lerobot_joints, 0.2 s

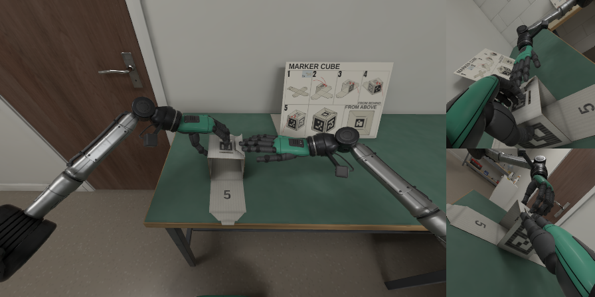R joints 36 47 -27 97 107 -64 -64, 506 -140 853, 10 44 -89, 19 87 45, 33, tips 55 104 75, 26 146 94, 4 157 98, -18 145 97, -40 123 85. L joints 54 34 -39 96 94 -66 -44, 524 24 913, 6 -38 -92, -15 91 -38, 51, tips 15 -13 124, 21 -79 125, 4 -79 125, -13 -80 122, -27 -82 109. Torso joints 206. Base. Head 0 34. Camera 162 0 1258, 72 0 -69, 0 -100 0
{"right_j1.pos": 35.9, "right_j2.pos": 47.5, "right_j3.pos": -27.1, "right_j4.pos": 96.7, "right_j5.pos": 107.4, "right_j6.pos": -63.7, "right_j7.pos": -63.6, "right_grip.pos": 34, "right_thumb_x.pos": 55.3, "right_thumb_y.pos": 103.6, "right_thumb_z.pos": 74.8, "right_index_x.pos": 26.4, "right_index_y.pos": 146.0, "right_index_z.pos": 93.8, "right_middle_x.pos": 4.2, "right_middle_y.pos": 156.6, "right_middle_z.pos": 98.0, "right_ring_x.pos": -17.6, "right_ring_y.pos": 145.0, "right_ring_z.pos": 97.2, "right_little_x.pos": -40.1, "right_little_y.pos": 122.7, "right_little_z.pos": 85.2, "left_j1.pos": 54.0, "left_j2.pos": 34.2, "left_j3.pos": -39.0, "left_j4.pos": 96.1, "left_j5.pos": 93.6, "left_j6.pos": -65.6, "left_j7.pos": -44.5, "left_grip.pos": 53, "left_thumb_x.pos": 14.8, "left_thumb_y.pos": -13.0, "left_thumb_z.pos": 124.2, "left_index_x.pos": 20.9, "left_index_y.pos": -79.1, "left_index_z.pos": 125.5, "left_middle_x.pos": 4.1, "left_middle_y.pos": -79.0, "left_middle_z.pos": 125.2, "left_ring_x.pos": -12.5, "left_ring_y.pos": -80.3, "left_ring_z.pos": 121.7, "left_little_x.pos": -27.4, "left_little_y.pos": -82.2, "left_little_z.pos": 109.0, "t1.pos": 205.6, "forward.pos": 0.0, "left.pos": 0.0, "turn_left.pos": 0.0, "pan.pos": 0.1, "tilt.pos": 33.9}

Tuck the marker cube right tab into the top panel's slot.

{"right_j1.pos": 36.1, "right_j2.pos": 47.2, "right_j3.pos": -27.6, "right_j4.pos": 96.2, "right_j5.pos": 106.6, "right_j6.pos": -63.8, "right_j7.pos": -63.6, "right_grip.pos": 19, "right_thumb_x.pos": 55.3, "right_thumb_y.pos": 103.5, "right_thumb_z.pos": 74.8, "right_index_x.pos": 26.6, "right_index_y.pos": 143.2, "right_index_z.pos": 96.6, "right_middle_x.pos": 4.4, "right_middle_y.pos": 152.3, "right_middle_z.pos": 103.4, "right_ring_x.pos": -17.7, "right_ring_y.pos": 145.1, "right_ring_z.pos": 97.1, "right_little_x.pos": -40.1, "right_little_y.pos": 122.8, "right_little_z.pos": 85.1, "left_j1.pos": 54.0, "left_j2.pos": 34.1, "left_j3.pos": -39.1, "left_j4.pos": 95.9, "left_j5.pos": 93.6, "left_j6.pos": -65.6, "left_j7.pos": -44.5, "left_grip.pos": 52, "left_thumb_x.pos": 15.0, "left_thumb_y.pos": -14.4, "left_thumb_z.pos": 124.1, "left_index_x.pos": 21.0, "left_index_y.pos": -78.9, "left_index_z.pos": 125.5, "left_middle_x.pos": 4.1, "left_middle_y.pos": -78.9, "left_middle_z.pos": 125.2, "left_ring_x.pos": -12.5, "left_ring_y.pos": -80.3, "left_ring_z.pos": 121.6, "left_little_x.pos": -27.2, "left_little_y.pos": -83.1, "left_little_z.pos": 108.8, "t1.pos": 205.4, "forward.pos": 0.0, "left.pos": 0.0, "turn_left.pos": 0.0, "pan.pos": 0.2, "tilt.pos": 33.9}
